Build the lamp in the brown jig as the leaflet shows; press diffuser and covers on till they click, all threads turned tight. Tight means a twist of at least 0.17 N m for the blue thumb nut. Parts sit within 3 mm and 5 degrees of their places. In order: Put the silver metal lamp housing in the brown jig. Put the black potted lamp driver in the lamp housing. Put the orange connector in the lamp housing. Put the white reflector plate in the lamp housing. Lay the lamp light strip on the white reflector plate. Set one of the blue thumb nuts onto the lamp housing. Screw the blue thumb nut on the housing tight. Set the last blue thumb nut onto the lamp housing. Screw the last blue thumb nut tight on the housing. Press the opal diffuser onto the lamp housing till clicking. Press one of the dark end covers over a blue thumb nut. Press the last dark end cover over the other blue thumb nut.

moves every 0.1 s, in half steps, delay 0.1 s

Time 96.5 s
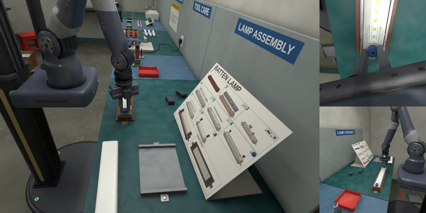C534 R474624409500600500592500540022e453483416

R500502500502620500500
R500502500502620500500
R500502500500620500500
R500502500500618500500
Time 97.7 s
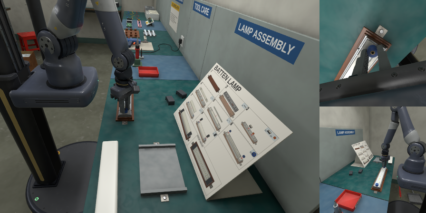C534 R473624409500600500437500422022e453483416

R500502498502620500500
R500502498500620498500
R500502498500618498500
R500502498500620500500
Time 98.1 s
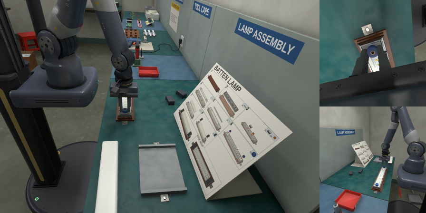C534 R473624410500600500400500501022e453483416

R500502498500622500500
R500502498500620498500
R500502498500618498500
R500502498500616498500
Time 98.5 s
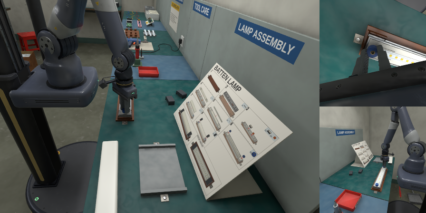C534 R474624409500600500438500578022e453483416

R500502498500604498511
R500502498500564500500
hold
hold
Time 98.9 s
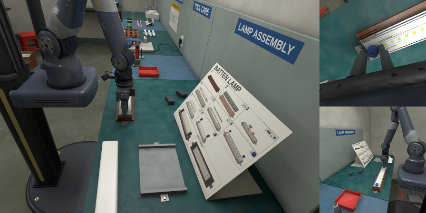C534 R474624409500600500503500600033e454483416

R498498500500492498500
R498498500500452498500
R500500500500406500500
R500500500500386500500
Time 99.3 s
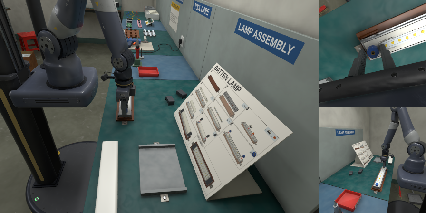C534 R473624409500600500488500599033e453483416

R500498500500382500500
R498498500498384500500
R500500500498382500500
R500500500500380500500
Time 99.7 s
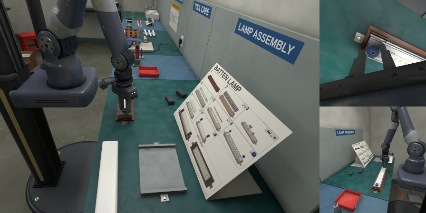C534 R474624409500600500417500556033e453483416

R500498498500382500500
R498498498500380500500
R498500500500382500500
R500500500498380500500
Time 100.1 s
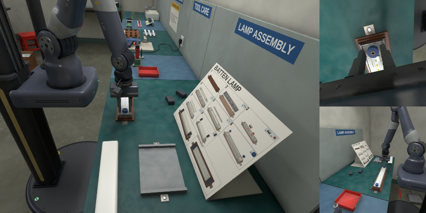C534 R474624409500600500404500471033e453483416

R500500500498382500500
R500498500500380500500
R498498500500384500500
R498498500498382500500
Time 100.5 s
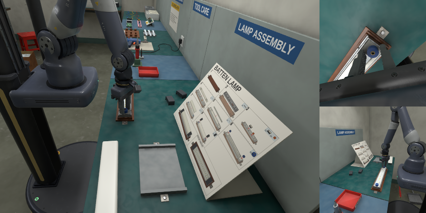C534 R474624409500600500463500407033e453483416

R500500500498380500500
R500500500500382500500
R500500498500380500500
R498498498498380500500
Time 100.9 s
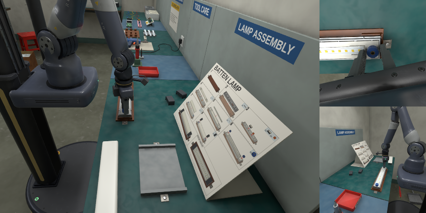C534 R474624409500600500549500413033e453483416

R498498500498384500500
R500498500498380500500
R500500500500382500500
R500500500500380500500
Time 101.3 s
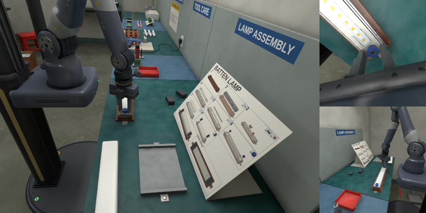C534 R474623409500600500599500483033e453483416

R500500500500386500500
R500498500498414500500
R498498498498448500468
R498500500500476500500
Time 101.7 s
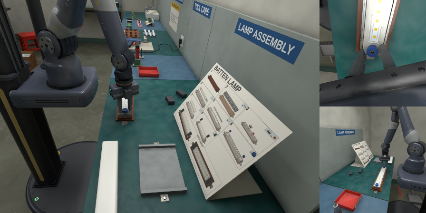C534 R474623409500600500581500559033e453483416

hold
hold
hold
hold
R500500500500550500500
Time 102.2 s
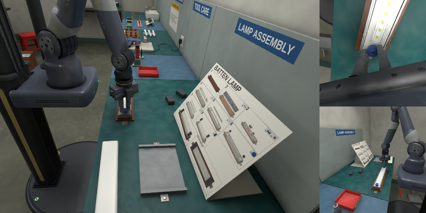C534 R474623409500600500574500568022e453483416

R500500500502598500500
R500500500502616500500
R500500500500618500500
R500500500500618500500
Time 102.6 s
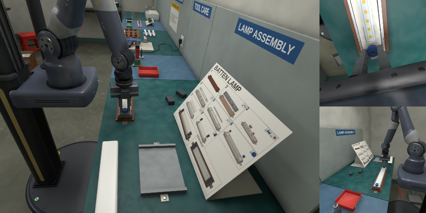C534 R474623409500600500599500516022e453483416

R500500500500618500500
R500500500500618498500
R500500500500618498500
R500500500502618500500
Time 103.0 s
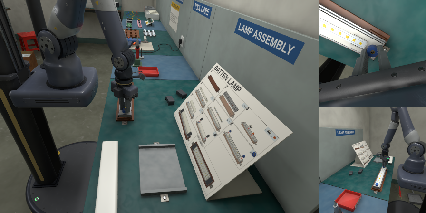C534 R473623409500600500574500433022e453483416

R500500500502618500500
R500500498500618500500
R500500498500618500500
R500500498500620498500
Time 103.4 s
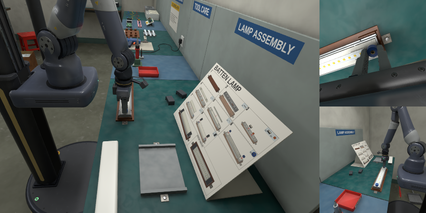C534 R473623409500600500495500400022e453483416

R500500498500620498500
R500500498502616500500
R500500498502618500500
R500500498500618500500
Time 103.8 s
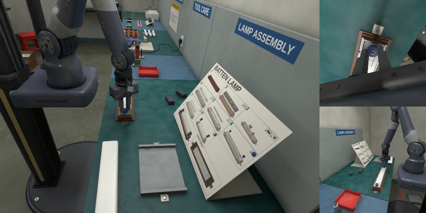C534 R474623409500600500419500442022e453483416

R500498498500618500500
R500498498500618500500
R500498498500618500500
R500498498500620500500
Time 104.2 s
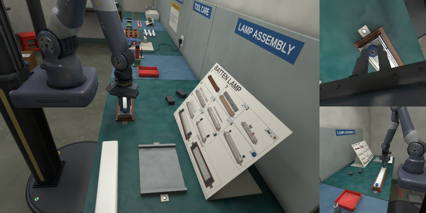C534 R474623409500600500403500526022e453483416

R500498498500620500500
R500498498500618500500
R500498498500612500500
R500498498500586500500
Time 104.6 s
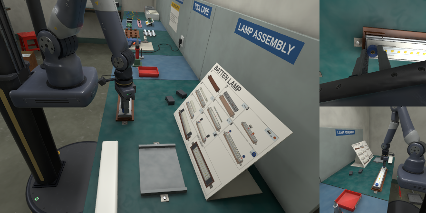C534 R474623409500600500460500592022e453483416

R500498498500554500510
R500498498500524500500
R498498500500508500500
R498500500
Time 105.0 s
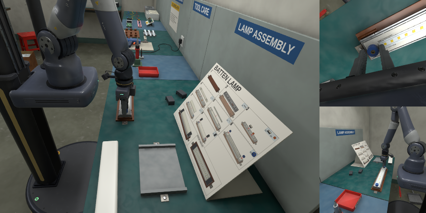C534 R474623409500600500504500600032e453483416

R498500500500492500500
R500500500500450500500
R500500500500406500500
R500500500500386500500
